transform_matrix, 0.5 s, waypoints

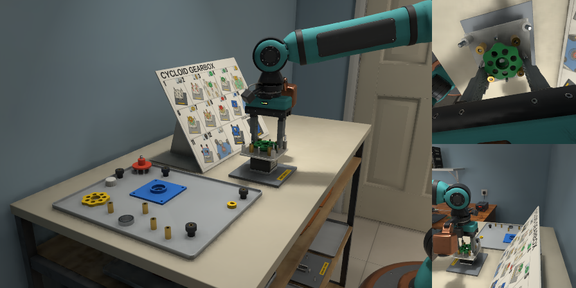R 506 291 90, -1 0 -100, 98 18 -1, 61. Base. Camera -6 1088 399, 62 -72 -32, -76 -65 0
matrix: -0.179 0.984 -0.005 0.506 0.984 0.179 0.000 0.291 0.001 -0.005 -1.000 0.090; gripper: 0.061
base: 0.000 0.000 0.000

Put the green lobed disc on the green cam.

matrix: -0.178 0.984 -0.004 0.505 0.984 0.178 0.001 0.292 0.002 -0.004 -1.000 0.085; gripper: 0.059
